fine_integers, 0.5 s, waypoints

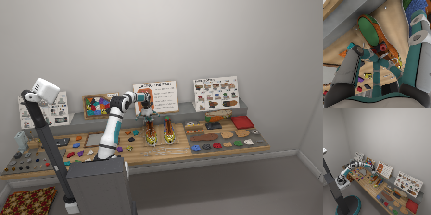R 665 -266 154, 11 -3 -99, -99 -8 -11, 1, tips 0 -10 133, 101 -33 138, 7 9 133, -4 3 134, -101 -33 138. Base. Camera -833 -279 1203, 85 -6 -53, -10 -99 -5
66466,-26649,15388,-22662,20842,-1560,148,0,-961,13274,10145,-3339,13785,725,900,13272,-396,315,13365,-10112,-3256,13842,0,0,0

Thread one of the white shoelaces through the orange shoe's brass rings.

61538,-26182,14709,-23826,17442,-1184,0,0,-730,13055,10096,-3272,13827,529,771,13144,-184,205,13231,-10098,-3261,13892,1,-2,-4
